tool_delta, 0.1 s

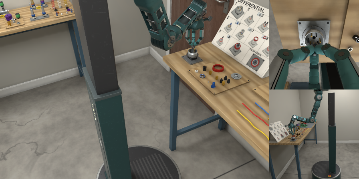R 277 730 1297, -1 100 -1, -11 -1 -99, 2, tips 0 -8 152, 8 5 153, -8 5 153. Base. Camera 830, -4 63 78, 100 6 0

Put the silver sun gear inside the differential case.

R500499504501500500498t500505498i493496496m507495496 B500500500
